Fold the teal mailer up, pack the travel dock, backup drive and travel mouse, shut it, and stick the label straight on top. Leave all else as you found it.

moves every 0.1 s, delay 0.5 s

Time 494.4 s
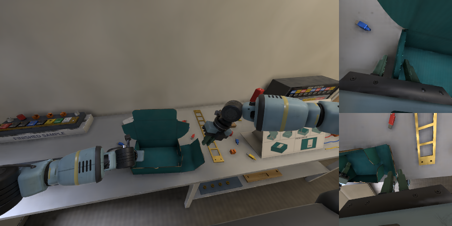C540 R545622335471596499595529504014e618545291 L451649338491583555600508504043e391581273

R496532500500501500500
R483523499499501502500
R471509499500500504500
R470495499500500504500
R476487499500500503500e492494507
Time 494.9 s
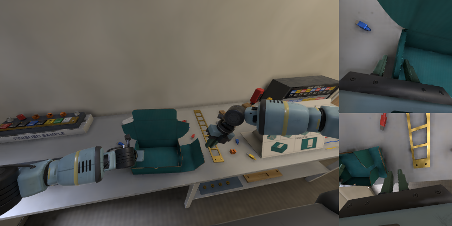C540 R550632335471596499595529504014e619549290 L451649338491583555600508504043e391581272

R479483499500500503500
R478483499500500504514
R477487499499500505500
R475491500500500504531 L500506500
R472498501504501500500
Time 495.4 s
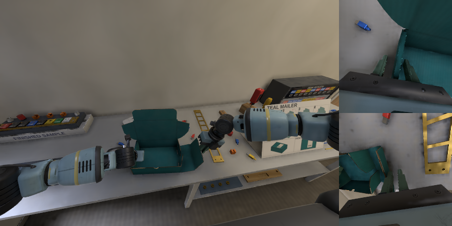C540 R539638335466594499594534503013e613552295 L451649338491583555600508504043e391581273

R471503503507502496521e476492515
R477507504508503495500
R484508505508503495500
R488509505508503495500
R487508506509503494500 L499506500501500501500
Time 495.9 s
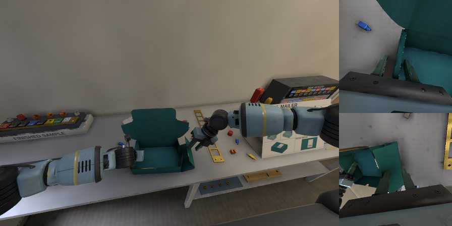C540 R527630335461592499592539503046e608550299 L451649338491583555600508504043e391581272

R485508506511503492500
R483507507513503491494
R484511506514502490500
R489518505514502490484e467508510
R493526504515502492500
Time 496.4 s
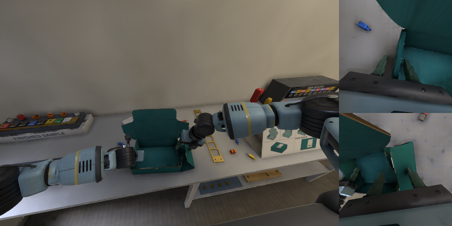C540 R517634337470594515596529504062e596548305 L451649338491583555600508505043e391581273

R494532503515501495491
R496539503511499497500
R499499502494500502504e506495499 L499502504500500500500
R502471504
hold
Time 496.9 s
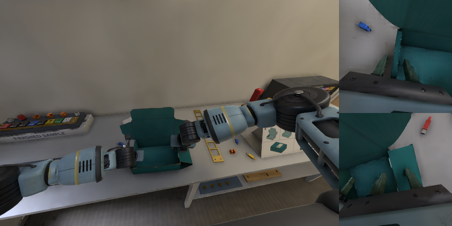C540 R511636341491591540600509503049e580548312 L451649338491583555600508504043e391581273

hold
hold
hold
L500501500500500500500
R503492500
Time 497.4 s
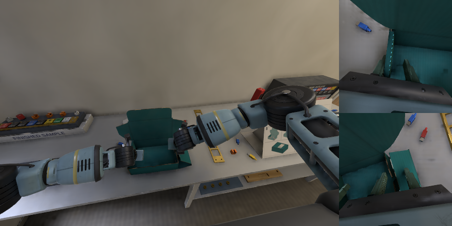C540 R511636341495589546600504503048e579548311 L451649338491583554600508504044e391581272

R506477501
R507473500496498502540
R507484499490496505540
R506494498485495508540
R505497498483495509540e521497493
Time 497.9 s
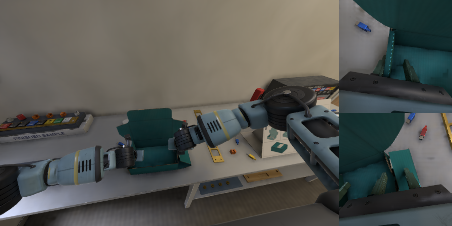C540 R511636341495589545600504503048e580547310 L451649338491583555600508504044e391581272

R505496498483494509532e518499493
R504495497484494509500
R504495497484494509500
R505497497483494509500
R504495498487495507500
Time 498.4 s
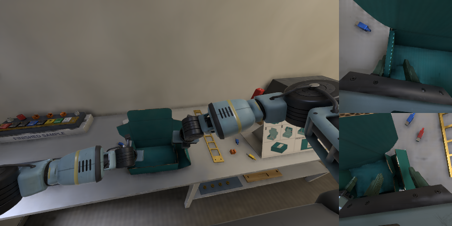C540 R514627340485594530599514507086e591542307 L451649338491583555600508504044e391581272

hold
R500500499498499501500
hold
hold
hold
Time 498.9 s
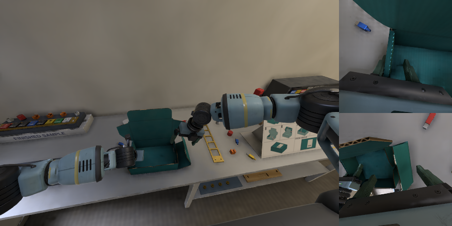C540 R517625339467594499594533510110e598546304 L451649338491583554600508504044e391581272

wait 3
R501501499
hold
hold
R500500500
R499503500
R497519500500500501500
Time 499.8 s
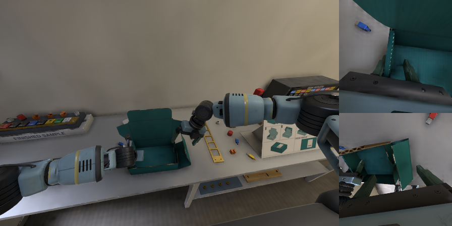C540 R517625339465594496593535510110e599547304 L451649338491583554600508504044e391581273

R495537499500500502500
R493545499500500502500e489523504
R490540499500500502500e486520505
R489523499
R490506498
R490492500500501502500
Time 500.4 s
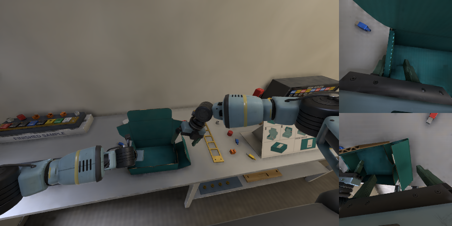C540 R517630339464593496593536510110e597552305 L451649338491583554600508504044e391581273

R490487499500500504494
R489483499499500506500
R488483498499500507484
R488485498499500507500
R489488499499500507492
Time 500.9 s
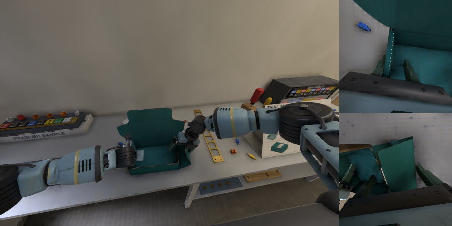C540 R512643338462592495592538510110e592557306 L451649338491583554600508504044e391581272

R490492499
R491497499
R493499499 L500501500
hold
hold
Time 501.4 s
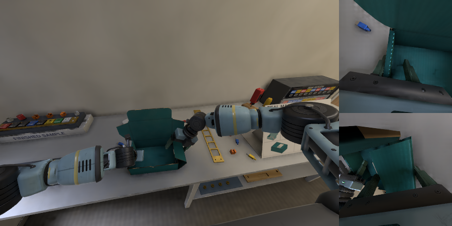C540 R506634337452588494587548510088e594557305 L451649338491583554600508504044e391581272

hold
R497499500500500501497
R496498500500500502500
R499500500500500502482
R505504501500500501469
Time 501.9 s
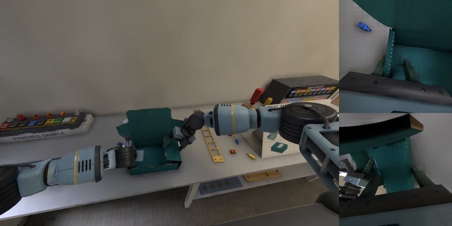C540 R503633337450587494586550509086e593557306 L451649338491583554600508504044e391581272

R506507502502501497500
R505509504505502493494e493489504
R503509505508503490500
R501508506511504488500
R500508507513505487500
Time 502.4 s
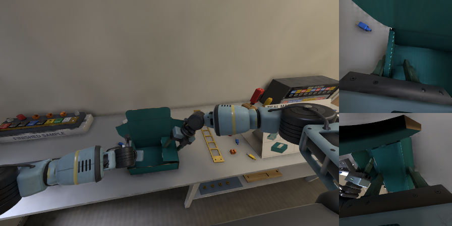C540 R503633337449586494585552509055e594558306 L451649338491583554600508504044e391580272

R499508508514504488500
R499508507512503491500
R499507505510503493500
R500506504509502494500
R501506504508502494496
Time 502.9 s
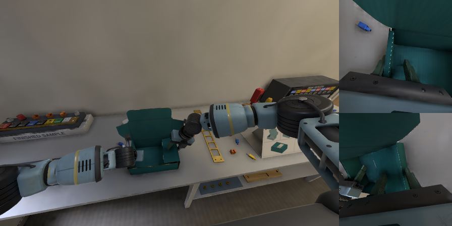C540 R504637340466593511594533511050e587550309 L451649338491583554600508504044e391581272

R501508504508502494500
R502510504509501494500e487503502
R502510503509501495500
R502509503509501495494
R503514503512501493500
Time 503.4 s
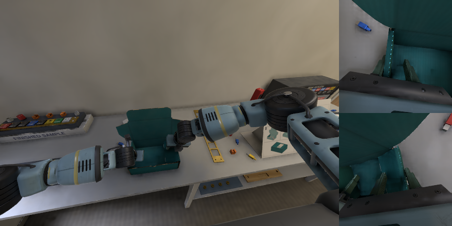C540 R504640342479593530598518511048e579549311 L451649338491583554600508504044e391581273

R503516504515501493460
R505510503511501496500e496516499
R507502502504500499500
R507500502
R505500502
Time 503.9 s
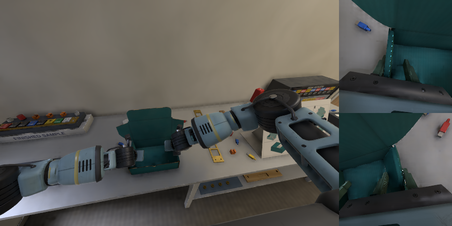C540 R504646344490588547599505512040e572553312 L451649338491584554600508504043e391581273

R503499501
R501499501500501498491
R500501500
R500503500
R500505500
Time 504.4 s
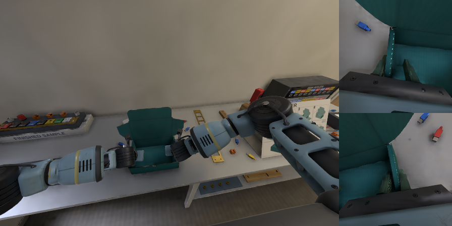C540 R506647345491583556599502512018e573556311 L451649338491584554600508504043e391581273

R500509500499500499497
R500512500
R500513500
hold
hold
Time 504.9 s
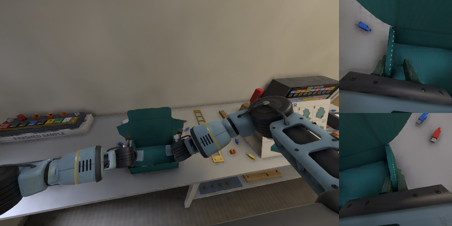C540 R507647345493583556599501511011e573556312 L451649338491583554600508504043e391581273

hold
hold
hold
R500511500
R500513500
R500515500
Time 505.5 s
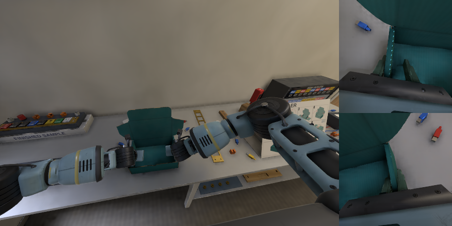C540 R507649345493583556599501512011e573557312 L451649338491584554600508504043e391581273

R500516500500500500525
hold
Re499514499
R500514501
L500502502
R502512502503501496500e495512499 L500506502
R503512502504501494500e493514499 L500510502
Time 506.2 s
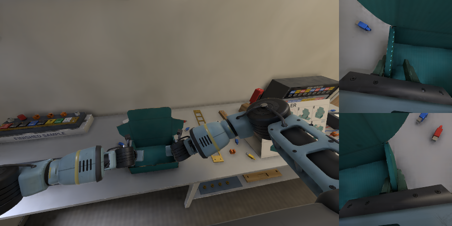C540 R507650345493584554599501512025e573558312 L451649338491584554600508504043e391581273

R503512502504500494500
R503513502504500494500
L499509502
R501512502503501498508 L499508502
R501509502 L499505502
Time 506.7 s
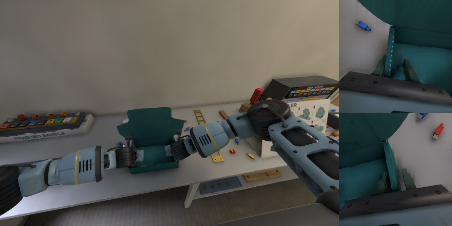C540 R507649345496584553599498512036e573560312 L451649338491584554600508504043e391581273

R500506502 L499502503
L499501503
hold
hold
hold
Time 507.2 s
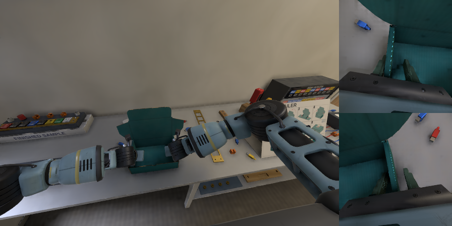C540 R508649345499585553599493512044e571559312 L451649338491584553600509504043e391581273

R499503504502500504490 L500503502
R498498507501499508460
R498497507501499506460
R500498504501500502472
R500498501
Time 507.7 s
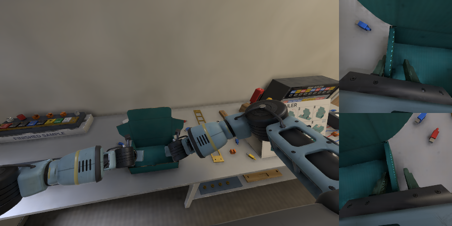C540 R508649345500584554599493512044e572559312 L451649338491584554600508504043e391581273

hold
R500498501501500501500
hold
hold
hold
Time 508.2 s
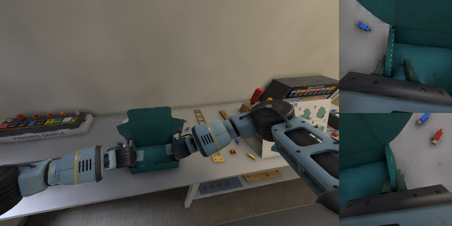C540 R507647346493584555599500513009e575559311 L451649338491584554600508504043e391581272

R500501500500500502505
R500503500
R500505501
R500506501
R500508500
R500510500
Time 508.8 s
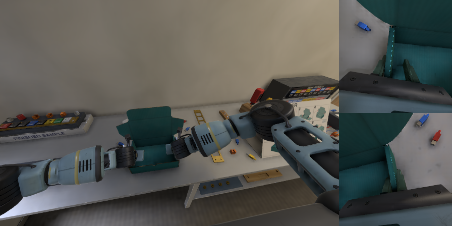C540 R508647346493583555599499513009e575559311 L451649338491584554600508504043e391581273

hold
hold
R500511500
R500513500
R500514500e496506500
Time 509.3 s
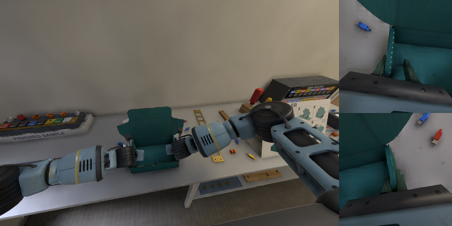C540 R507648347492583555599500513010e575560311 L451649338491584554600509504043e391581273

R500515500500500500526
R500515500
hold
hold
hold
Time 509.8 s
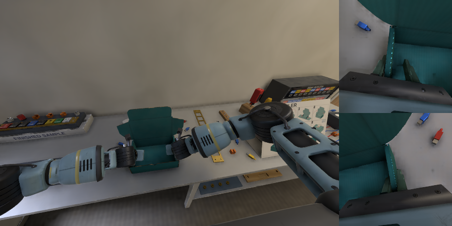C540 R507649347493583555599500513010e575560311 L451649338491584554600509504043e391581273

R502512502503500497500
R504512502504500494500
R504512502504500494500
R504512502504500495500
R503512502503500496500
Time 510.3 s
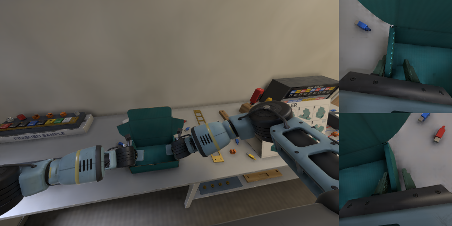C540 R507649347492584553599501513036e575560311 L451649338491584554600508504043e391581273

R502512502503500498508
R501509502
R501506502
hold
R501506501
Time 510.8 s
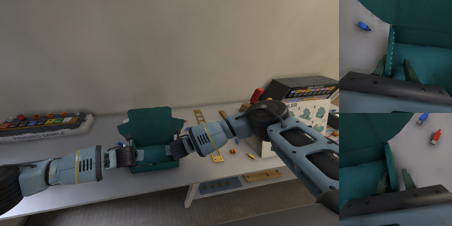C540 R508649347499584554599493513036e572559312 L451649338491584554600509504043e391581273

hold
hold
R501507501
hold
hold
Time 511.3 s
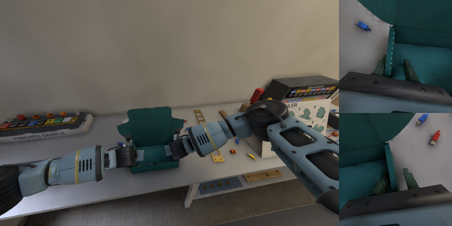C540 R508649347499584555599493513044e572559311 L451649338491584554600508504043e391581273

R501498501 L499494500
R501488501e501490501 L499484500
R500473501e503481501 L499470502
R501463499e507475500 L499463500
R505460496499498498500e512471499 L499466493
R509461493497495497500e517469497 L496471487
R511457491495492497500e519465495 L494471483
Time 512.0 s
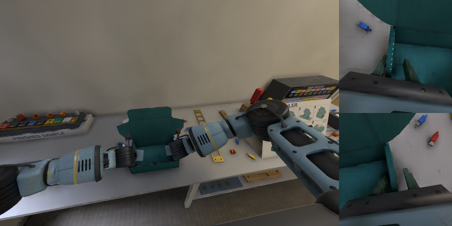C540 R509647346499583555599492513044e573557311 L451646337491584554600508504043e390579272

R512451490495491496500 L493466480
R513450489495491496500 L493466478e486482493
R513448490495491496500 L493466480e487480493
R513449490494491496500 L494472483e490484493
R514451490494491497500 L495479486
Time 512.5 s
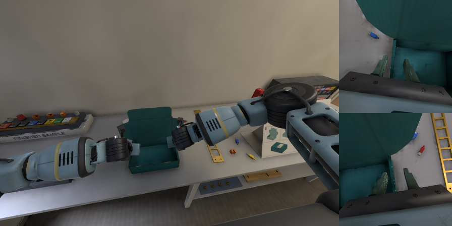C540 R512625344498585553597490520044e580541310 L449628333491583555600508504043e384571271

R513449491495491497500 L497487493
R514450490495491497500
R515449491495491497500
R518452493495491497500e521483480
R528460499495490497500e526491479
